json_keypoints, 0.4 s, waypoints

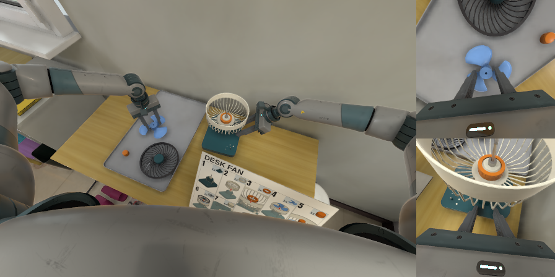R 573 -105 825, 6 59 -81, 100 -10 0, 46. L 566 336 816, 0 0 -100, -61 79 0, 53. Base. Head 6 60. Camera 118 6 1510, 49 5 -87, 10 -99 0
{"right": {"points": [565.7, -175.8, 921.3, 540.0, -101.7, 824.7, 605.5, -108.2, 824.7]}, "left": {"points": [565.5, 335.8, 935.6, 543.7, 364.5, 815.5, 588.0, 306.7, 815.7]}, "base": [0.0, 0.0, 0.000], "head": [0.101, 1.052]}

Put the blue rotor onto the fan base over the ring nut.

{"right": {"points": [565.2, -172.7, 908.8, 539.2, -99.1, 811.8, 605.2, -105.7, 811.9]}, "left": {"points": [566.4, 336.6, 939.7, 552.8, 354.4, 819.7, 580.3, 318.5, 819.7]}}
